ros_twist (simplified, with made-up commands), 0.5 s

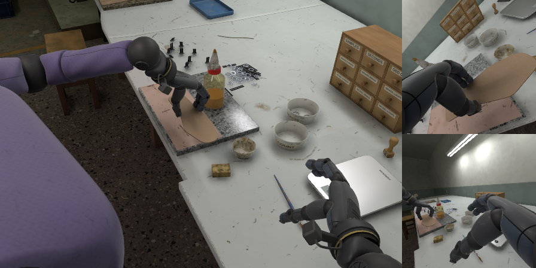R 575 -230 194, 5 81 -58, 92 19 35, 83, tips 17 -11 104, 26 92 107, 7 92 107. L 664 178 96, 0 0 -100, -99 15 0, 42, tips 16 -12 106, 26 -70 107, 7 -70 107. Camera 181 -433 666, 50 58 -64, 76 -65 0

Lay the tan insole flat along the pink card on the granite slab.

right_twist: {linear: {x: 0.000, y: 0.001, z: 0.000}, angular: {x: 0.00, y: 0.00, z: 0.00}}
right_gripper: {position: 0.083}
right_thumb: {thumb_x: 0.000, thumb_y: 0.000, thumb_z: 0.000}
right_index: {index_x: 0.000, index_y: 0.000, index_z: 0.000}
right_middle: {middle_x: 0.000, middle_y: 0.000, middle_z: 0.000}
left_twist: {linear: {x: 0.060, y: 0.184, z: -0.057}, angular: {x: 0.00, y: -0.02, z: -0.05}}
left_gripper: {position: 0.027}
left_thumb: {thumb_x: 0.000, thumb_y: 0.000, thumb_z: 0.000}
left_index: {index_x: 0.000, index_y: 0.000, index_z: 0.000}
left_middle: {middle_x: 0.000, middle_y: 0.000, middle_z: 0.000}
